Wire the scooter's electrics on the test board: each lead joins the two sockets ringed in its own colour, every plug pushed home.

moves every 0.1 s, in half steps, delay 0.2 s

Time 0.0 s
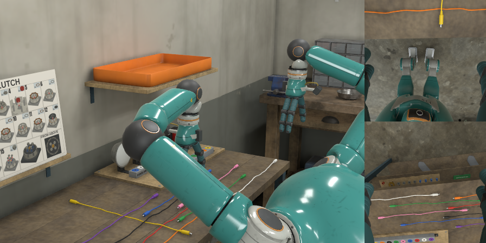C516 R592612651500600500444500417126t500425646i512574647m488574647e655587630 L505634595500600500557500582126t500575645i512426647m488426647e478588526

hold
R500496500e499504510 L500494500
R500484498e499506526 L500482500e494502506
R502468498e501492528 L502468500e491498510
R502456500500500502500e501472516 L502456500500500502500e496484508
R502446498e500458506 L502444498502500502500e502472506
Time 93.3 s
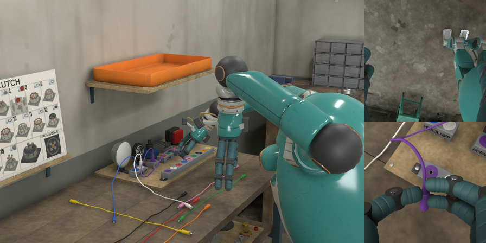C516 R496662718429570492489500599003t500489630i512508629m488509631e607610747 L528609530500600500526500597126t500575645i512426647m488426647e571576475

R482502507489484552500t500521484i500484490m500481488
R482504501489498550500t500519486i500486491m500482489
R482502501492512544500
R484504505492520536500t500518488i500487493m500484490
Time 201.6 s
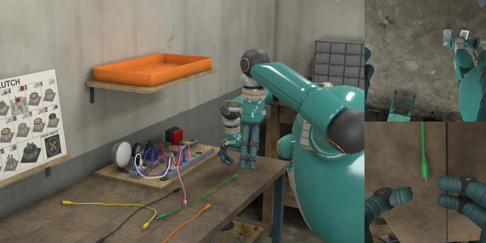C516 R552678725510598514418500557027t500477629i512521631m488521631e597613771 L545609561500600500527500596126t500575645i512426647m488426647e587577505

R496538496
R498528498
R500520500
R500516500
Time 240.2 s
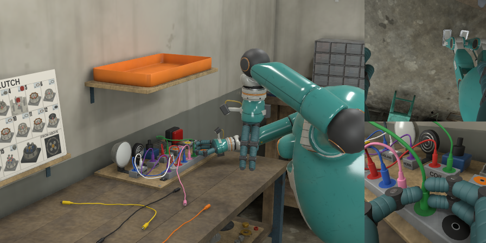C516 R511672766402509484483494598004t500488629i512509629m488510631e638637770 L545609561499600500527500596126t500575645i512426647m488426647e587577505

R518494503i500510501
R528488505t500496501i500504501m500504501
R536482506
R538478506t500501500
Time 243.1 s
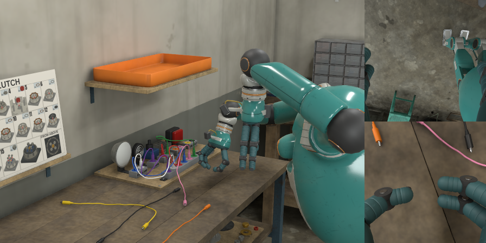C516 R525668685475593475428500570027t500478630i512522631m488521631e583634757 L545609561499600500527500596126t500575645i512426647m488426647e587577505

R483512413540482466500e376440379
R484516419536486472500e400424385
R486518425531492478500e424434388
R491520437523496485500e449454403
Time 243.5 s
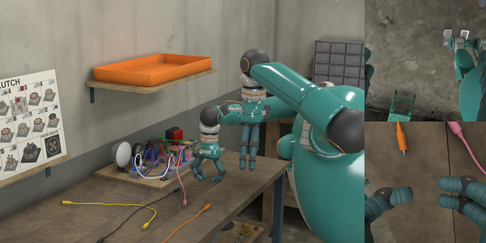C516 R522671666502600502419500559027t500478630i512522631m488521631e556622731 L545609561500600500527500596126t500575645i512426647m488426647e587577505

R495520452512498493500e474480431
R495512472504500496500
R499506490
hold
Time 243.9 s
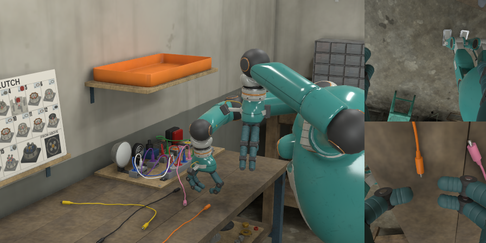C516 R521675656510598514418500557027t500478630i512522631m488521631e548616714 L545609561499600500527500596126t500575645i512426647m488426647e587577505

R500500500500500502500
hold
hold
R498516496500498500500
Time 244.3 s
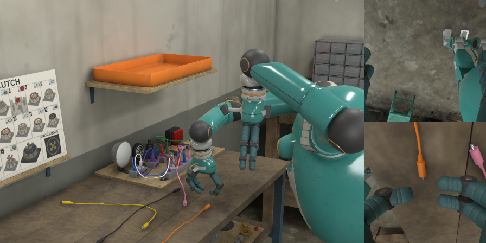C516 R521675655510598514418500557027t500478630i512522631m488521631e548617714 L545609561500600500527500596126t500575645i512426647m488426647e587577505

R497536490500496500500
R495544486500496500500
R497542488498496500500
R498534494
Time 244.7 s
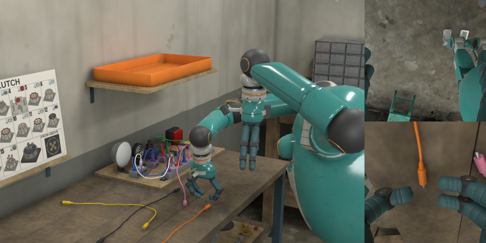C516 R520681654510598515417500556027t500478630i512522631m488521631e548620711 L545609561500600500527500596126t500575645i512426647m488426647e587577505

R500528496
R500522498
R500516500
R500508502
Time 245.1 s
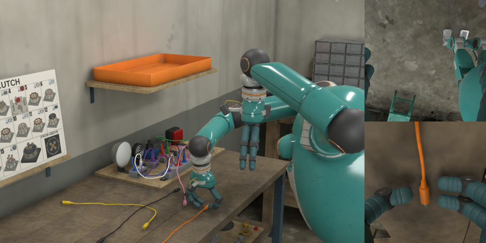C516 R520688653510599514416500555027t500478630i512522631m488521631e549623710 L545609561500600500527500596126t500575645i512426647m488426647e587577505

R500504500
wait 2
Rt500505500i500496501m500495500
hold
Ri500496501m500495500
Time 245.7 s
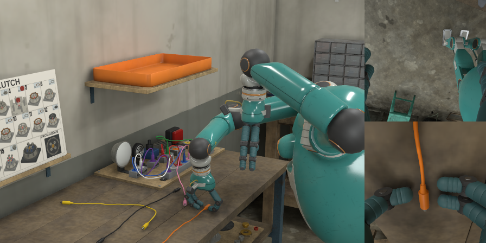C516 R520689653509599514416500555026t500478630i512521630m488521631e549623710 L545609561500600500527500596126t500575645i512426647m488426647e587577505

Rt500503500i500496501m500495500
Ri500496501m500495500
Rt500503500i500496501m500495500
Rt500503500i500496501m500495500
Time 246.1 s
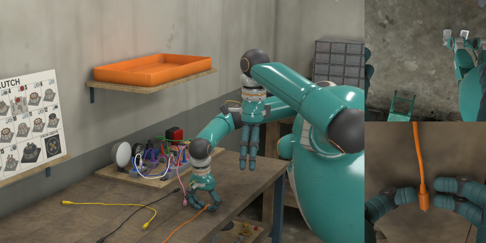C516 R520689653509599514416500555015t500483630i512516630m488515631e549623710 L545609561500600500527500596126t500575645i512426647m488426647e587577505

Rt500504500i500496501m500495500
Rt500504500i500496501m500495500
Rt500499500i500496501m500500499
Rt500498499i500496501m500501499
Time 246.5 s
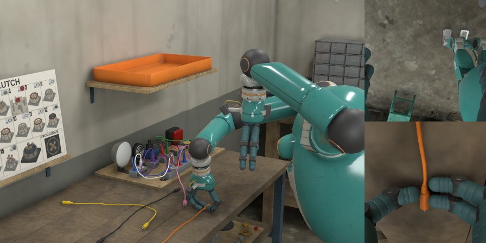C516 R520689653509599514416500555007t500486630i512511630m488510631e549623710 L545609561500600500527500596126t500575645i512426647m488426647e587577505

Rt500503498i500499500m500497499
Rt500512493i500494496m500490495
Rt500519488i500489492m500484491
R502500500t500521485i500485490m500482488
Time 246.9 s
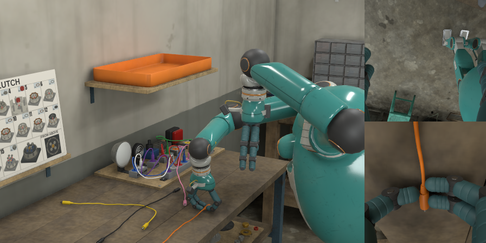C516 R520689653509599514416500555005t500486629i512508630m488510631e549623710 L545609561500600500527500596126t500575645i512426647m488426647e587577505

R500494500i500486491m500482489
R500486500t500517488i500489494m500484491
R500482500t500515490i500490495m500485492
R500478502
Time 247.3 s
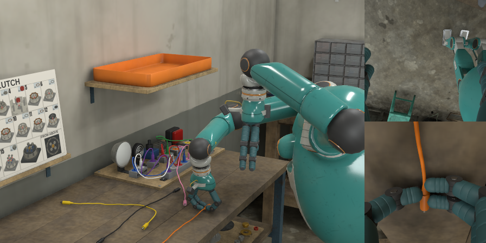C516 R520688653510599514416500555003t500489629i512507629m488510631e549623710 L545609561500600500527500596126t500575645i512426647m488426647e587577505

R500474500i500489494
R500476500
R500488500
hold
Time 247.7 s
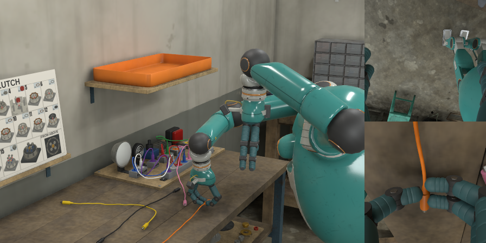C516 R520683653509599514416500555003t500488630i512507630m488509631e549620711 L545609561499600500527500596126t500575645i512426647m488426647e587577505

hold
R499480524500502502500
R499460554498506502500
R504454580494512504500
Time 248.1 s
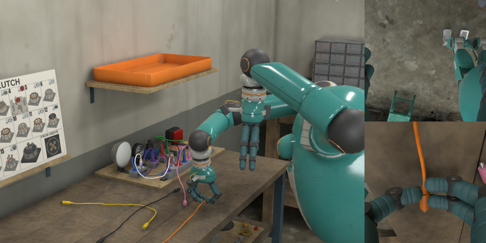C516 R520682653509599514416500555003t500488630i512507630m488509631e549619713 L545609561500600500527500596126t500575645i512426647m488426647e587577505

R513458597490516505500
R516464607487520509500
R518470611487524513500
R520476611485526515500
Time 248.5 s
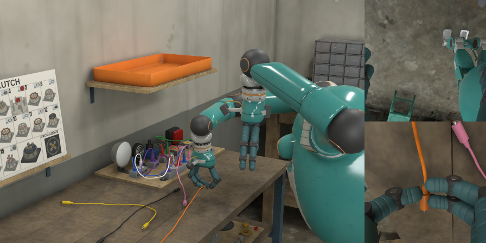C516 R521672672506600507422500563003t500488630i512507630m488509631e557614736 L545609561500600500527500596126t500575645i512426647m488426647e587577505

R520478611483526515500
R520482613483526517500
R520484613483524521500
R518486615485524523500
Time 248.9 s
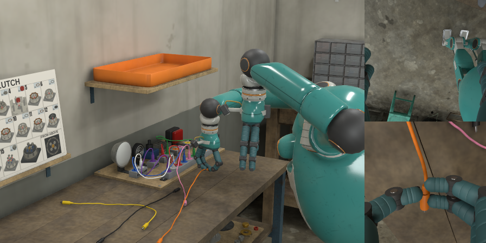C516 R525666696494600495436500577003t500488630i512507630m488509631e578611760 L545609561500600500527500596126t500575645i512426647m488426647e588577505

R516488615485526525500
R514490615484526529500
R514492615484524533500
R510494615484524535500
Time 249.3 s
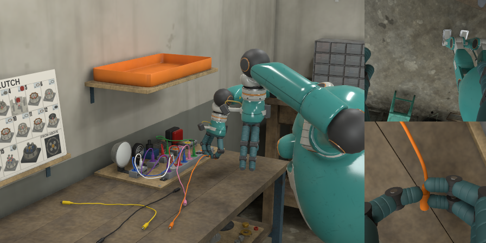C516 R528663721474595486452500588003t500488630i512507630m488509631e608604775 L545609561500600500527500596126t500575645i512426647m488426647e587577505

R504494612486524537500
R494494612488524539500
R486494611488526541500
R474496607490526546500t500517488i500488493m500484490
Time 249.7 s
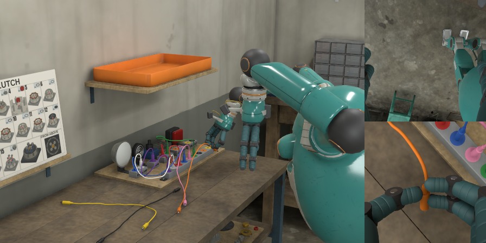C516 R528661747446583483469499595003t500488630i512507630m488509631e630591776 L545609561500600500527500596126t500575645i512426647m488426647e587577505

R465498602494524548500
R453500594495522548500t500519486i500487492m500482489e492528508
R442502583495522548500t500521484i500484490m500480487e476544509 Le496506500
R428504572497522548500
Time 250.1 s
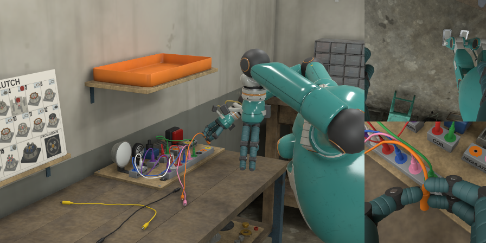C516 R521660770419558491488499599003t500489630i512507630m488509631e634592776 L545609561500600500527500596126t500575645i512426647m488426647e587577505

R418504566502522546500t500521483
R419512552502518536500
R422512532503512526500
R431510518501506518500
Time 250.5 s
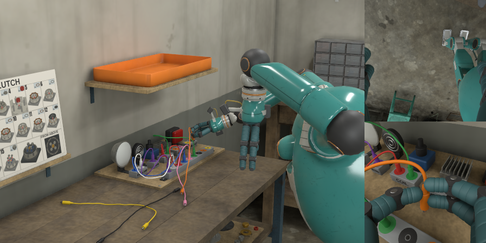C516 R505660786404528505505500600002t500489630i512507630m488509632e624609777 L545609561499600500527500596126t500575645i512426647m488426647e587578505

R443512509501504510500
R468508504t500521484i500485490
R488502501t500518487i500488492m500483489
Rt500516489i500489494m500484491
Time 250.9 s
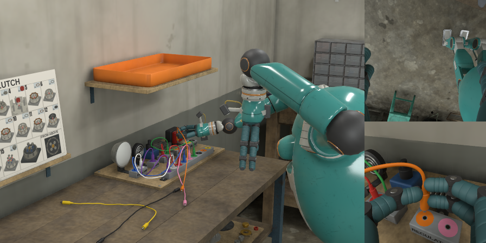C516 R491662790402516509509499600002t500489630i512507630m488509632e615620775 L545609561500600500527500596126t500575645i512426647m488426647e587578505

hold
R500502500i500489493
R502508498502500502500
R502516496508498502500
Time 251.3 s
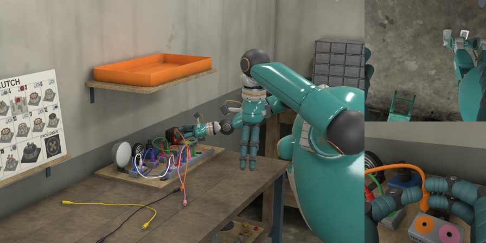C516 R491662791402516510510499600002t500488630i512507630m488509632e615620775 L545609561500600500527500596126t500575645i512426647m488426647e587578505

R504520494508498502500
R504520496506500502500
R504520498
R500516498
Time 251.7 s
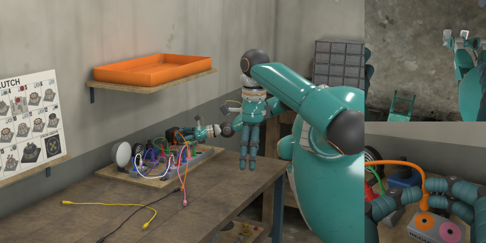C516 R491666790402514510509495599002t500488630i512507630m488509632e614623774 L545609561500600500527500596126t500575645i512426647m488426647e587578505

R498512500
R498510500
R498508500
R500508500
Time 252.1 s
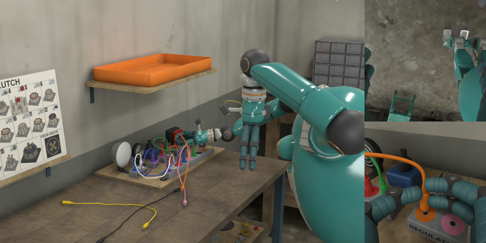C516 R492669790401514510509494599002t500488630i512507630m488509632e614625774 L545609561500600500527500596126t500575645i512426647m488426647e587578505

R500508500t500517488i500488493
R500512500t500518487i500487492m500482489
R500520500t500520484i500485490m500481487
R502528498t500522483i500484489m500479486e490506493
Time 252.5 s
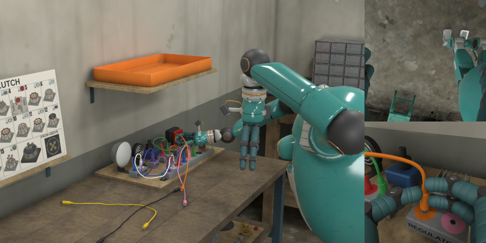C516 R491670790401513510509494599003t500488630i512507630m488509632e613625773 L545609561499600500527500596126t500575645i512426647m488426647e587578505

R504536498e490510493
R504542498
R504544498
hold
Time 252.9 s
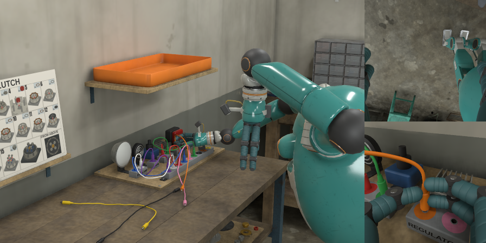C516 R491671790401512510510494599002t500489630i512507630m488509632e612626772 L545609560499600500527500596126t500575645i512426647m488426647e587577505

hold
R504526498
R502516498
R502506500
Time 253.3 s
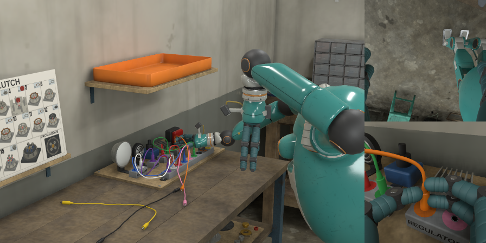C516 R491672790401512510510494599002t500489630i512507630m488509632e612626772 L545609560500600500527500596126t500575645i512426647m488426647e587577505

R502500500
R500498500
hold
Rt500519485i500486491m500481488
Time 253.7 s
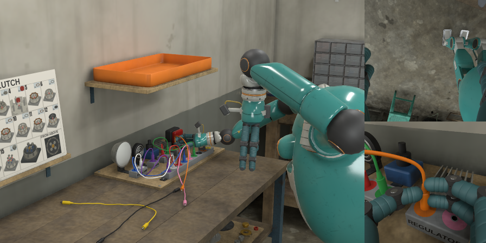C516 R491672790401514510509494599002t500489630i512507630m488509632e612625773 L545609561500600500527500596126t500575645i512426647m488426647e587577505

Rt500517488i500488493m500484490
Rt500516488i500489493
R500500500t500511492i500495496m500490493
R500502500t500499497i500506499m500502497
R504502498t500490499i500513500m500511498
R508500498t500489500i500514501m500512499
R518494499t500490501i500510501
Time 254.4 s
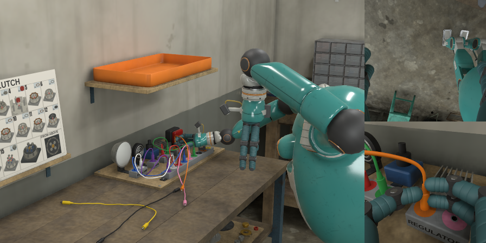C516 R491672790401514510509494599005t500488629i512510629m488511631e613625773 L545609561499600500527500596126t500575645i512426647m488426647e587577505

R528488497t500496500
R534482496500498500500t500499500i500501500m500501500
R538478496
R534478496
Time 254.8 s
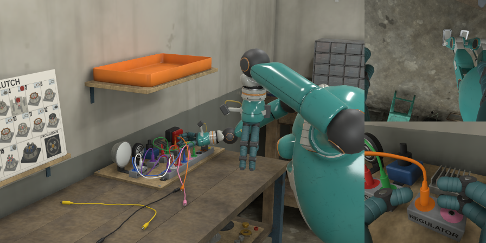C516 R496670789401514510509494599027t500477629i512522630m488522630e618622775 L545609561500600500527500596126t500575645i512426647m488426647e587577505

R526482495
R512490499
R504498500
hold
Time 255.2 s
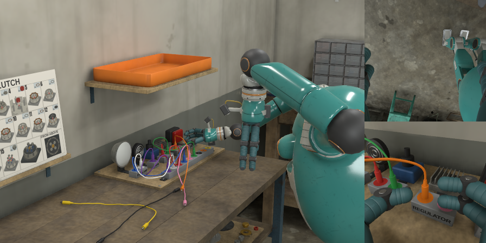C516 R503665788401514509509494599027t500477629i512522630m488521630e623616776 L545609561499600500527500596126t500575645i512426647m488426647e587577505

hold
hold
Re490488501
Re482478501
Re480474501
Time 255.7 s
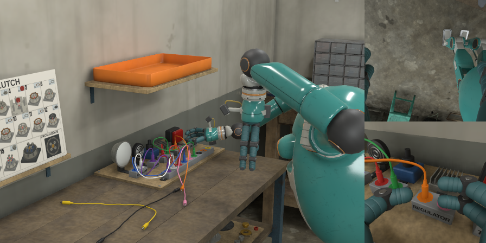C516 R503665788401514509509494599027t500477629i512522630m488521630e622615776 L545609561500600500527500596126t500575645i512426647m488426647e587577505

Re480476501
Re478480501
Re482478499
Re482480499
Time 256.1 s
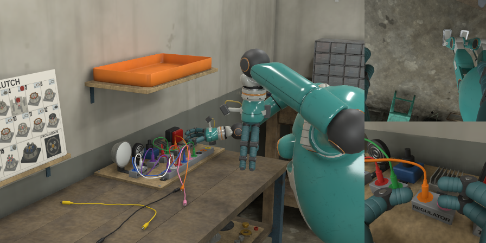C516 R503665788401514509509494599027t500477629i512522630m488521630e618610776 L545609561500600500527500596126t500575645i512426647m488426647e587577505

Re480476497
R500502500e478480497
Re480480497
Re478484497
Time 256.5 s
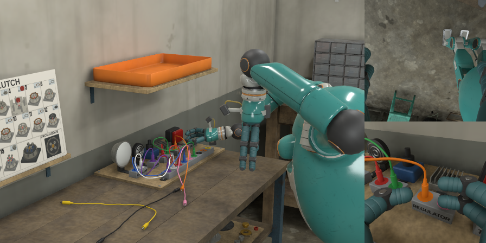C516 R503665788401514509509494599027t500477629i512522630m488521630e614605776 L545608561499600500527500596126t500575645i512426647m488426647e587577505

Re478478495
Re478480495
Re476482495
R500502500e474480493
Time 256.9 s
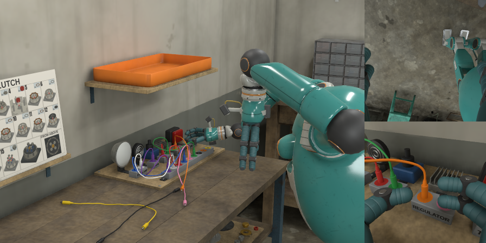C516 R503665789401514509509494599027t500477629i512522630m488521630e609601775 L545608561499600500527500596126t500575645i512426647m488426647e587577505

R520492499500498496500e508478500
R552486495499492490500e550466507
R577484490499484480500
R583478484499478472500
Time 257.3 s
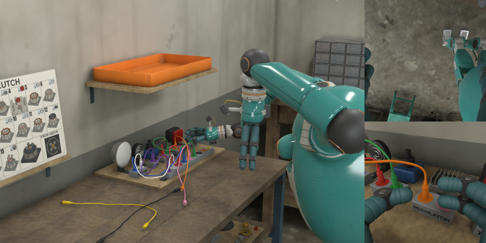C516 R506665788402516508507494600027t500477629i512521630m488521630e611595775 L544609561500600500527500596126t500575645i512426647m488426647e587577505

R573486476500480466500
R558486469500488466500
R546490462500492468500
R538490464501496472500
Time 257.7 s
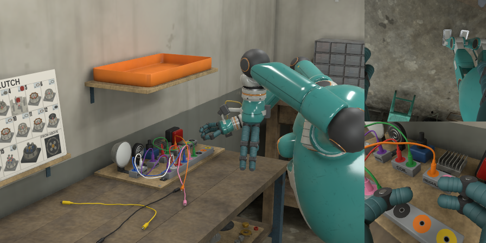C516 R523661783407537495492494600027t500477629i512521630m488521630e629585775 L545609561500600500527500596126t500575645i512426647m488426647e588576505

R523494475501500482500
R509498482501502490500
R503500486500502492500
R501498486500502492500
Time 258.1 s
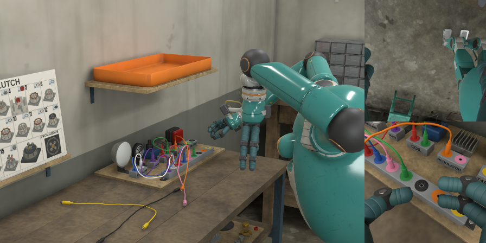C516 R530660777415552493489496599027t500477629i512521630m488521630e637582773 L545609561500600500527500596126t500575645i512426647m488426647e588576505

R503498484500502492500e508502496
R503500482500502492500e508504498
R503502482500502492500e506504498
R501498482500502494500e504500498
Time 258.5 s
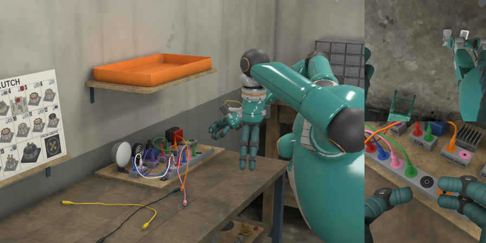C516 R531660774419558495491496599027t500477629i512521630m488521630e639583773 L545609561500600500527500596126t500575645i512426647m488426647e587577505

R501498484500504494500e502500498
R503500486500504494500e500500500
R503500486500504494500e500500500
R500498470499508486500e488494501
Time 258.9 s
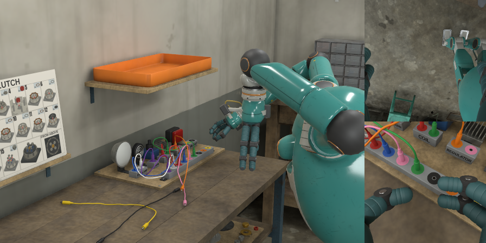C516 R531660770422562497493496600027t500477629i512521630m488521630e640583773 L545609561500600500527500596126t500575645i512426647m488426647e587578505

R495500446499516476500e468488500
R488498431499524472500e440478501
R484502427498528470500e416472500
R482502425496532470500e400472495
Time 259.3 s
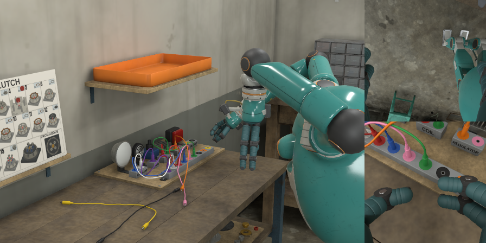C516 R531660761430572503501497600027t500477629i512521630m488521630e633580773 L545608561499600500527500596126t500575645i512426647m488426647e587577505

R478504423494534470500e386480488
R472504416492538468500e369482475
R467506408488544467500e356480456
R463508404486546469500e361482443
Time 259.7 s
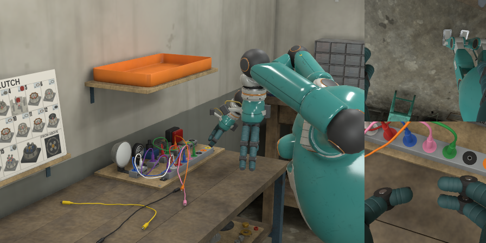C516 R527661744452586514525498597027t500477629i512521630m488521630e608575770 L545609561499600500527500596126t500575645i512426647m488426647e587577505

R463508402483548471500e373492433
R463510402481550473500e387500430
R461510402479552477500
R461512400477552481500
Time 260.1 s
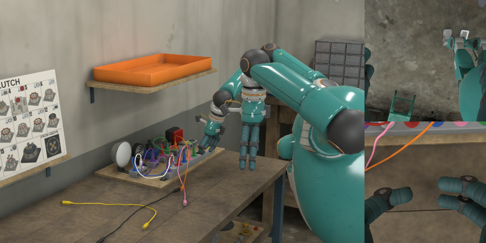C516 R521663723480597515557499582027t500477629i512521630m488521630e580573756 L545609561500600500527500596126t500575645i512426647m488426647e587577505

R463514400477552485500
R463516404479552487500
R463516406478554491500e451522445
R465518406480556495500
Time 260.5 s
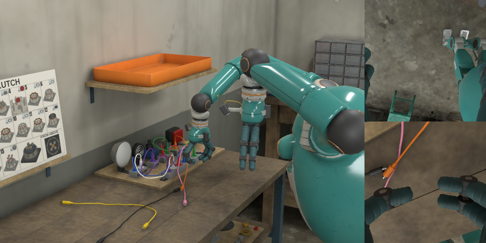C516 R513666700498600503585500553027t500477629i512521630m488521630e563579742 L545609561500600500527500596126t500575645i512426647m488426647e587577505

R469520408482554497500
R473522412486548499500
R476520421490538501500
R483522433492526502500
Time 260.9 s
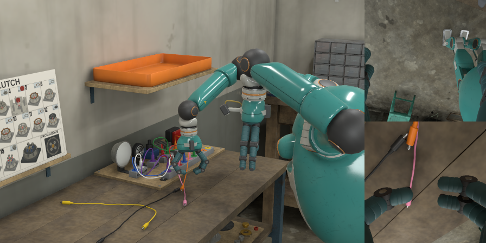C516 R506670679502599488599500514027t500477629i512521630m488521630e555584730 L545609561500600500527500596126t500575645i512426647m488426647e587577505

R489522447494516502500
R494514466498508502500
R497506486
R500500498500500500500
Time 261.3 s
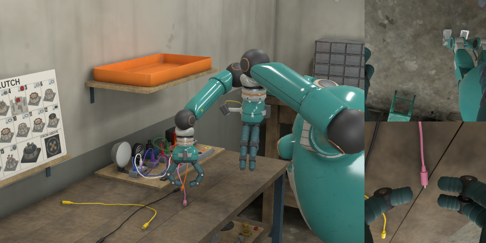C516 R502675665499598483600500496027t500477629i512521630m488521630e551587723 L545609561500600500527500596126t500575645i512426647m488426647e587577505

hold
R500500502
R500512502
R504532506500498500500
